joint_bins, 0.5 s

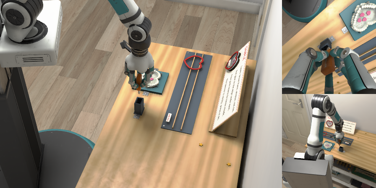R joints 17 24 124 2 33 0, 464 -120 138, -1 2 -100, 94 -33 -2, 12, tips 0 -14 146, 16 -6 147, 8 11 145, -8 11 146, -18 -7 146. Torso joints 744. Base. Camera 409 -1326 1273, 4 71 -70, 100 -6 -1

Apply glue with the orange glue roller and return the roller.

135 145 126 129 112 120 32 128 128 128 128 128 128 128 129 129 128 128 128 128 128 128 128 128 128 128
